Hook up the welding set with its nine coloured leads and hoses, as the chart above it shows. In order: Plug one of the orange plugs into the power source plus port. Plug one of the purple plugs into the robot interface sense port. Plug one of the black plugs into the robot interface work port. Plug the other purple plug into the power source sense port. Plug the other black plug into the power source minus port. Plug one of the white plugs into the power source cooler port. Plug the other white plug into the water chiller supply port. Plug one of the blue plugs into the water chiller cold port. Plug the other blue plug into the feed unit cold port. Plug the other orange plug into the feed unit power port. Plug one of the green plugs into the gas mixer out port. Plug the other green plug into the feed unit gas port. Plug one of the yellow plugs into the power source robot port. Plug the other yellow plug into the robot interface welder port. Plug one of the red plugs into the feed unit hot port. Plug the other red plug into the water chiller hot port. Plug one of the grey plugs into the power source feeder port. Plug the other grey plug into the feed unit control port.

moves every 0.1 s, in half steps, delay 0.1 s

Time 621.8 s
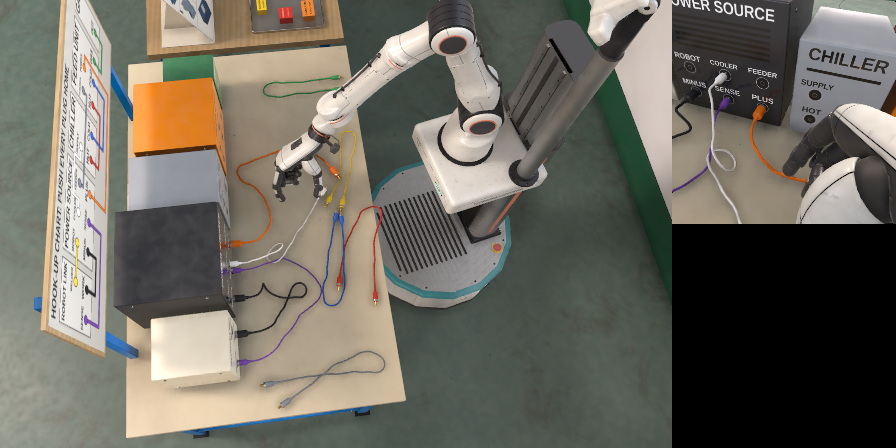C568 R483891437513588455402506484055t521514677i521618678m509562605r486557594l470555585e572754476

R504508513501438496500
R502508513500438498500
R502506511500440498500
R502506511498440498500
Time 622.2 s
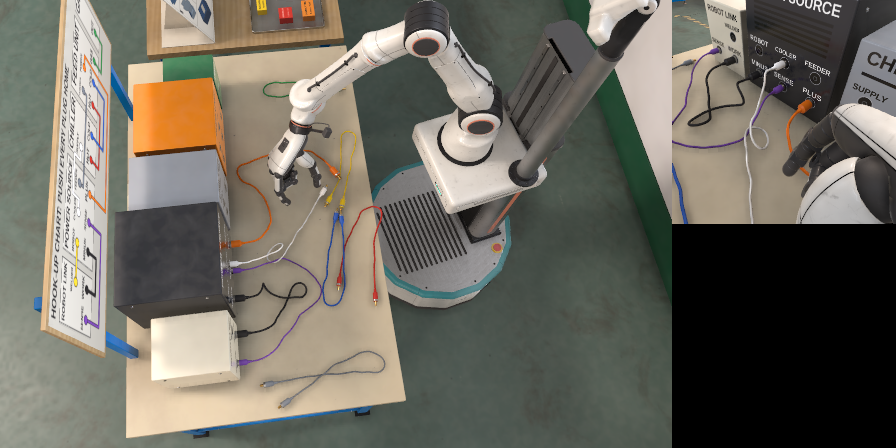C568 R484893441533588467419508442054t521514677i521618678m509562605r486557594l470555585e560761480

R504508509498440498500
R504508509500438498500
R505508505500438500500
R503508505500438500500
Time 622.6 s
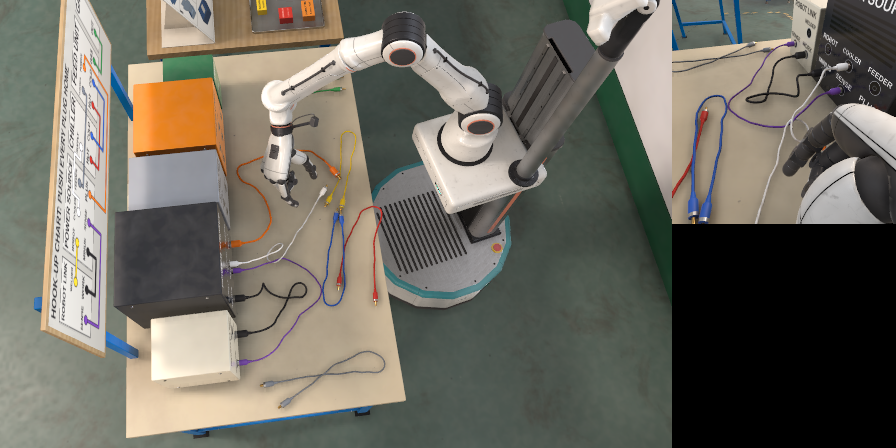C568 R486895444545588486454510412054t521514677i521618678m509562605r486557594l470555585e548770480

R505508505500440498500
R507510504502440498500
R507510505502440498500
R507510504502440498500
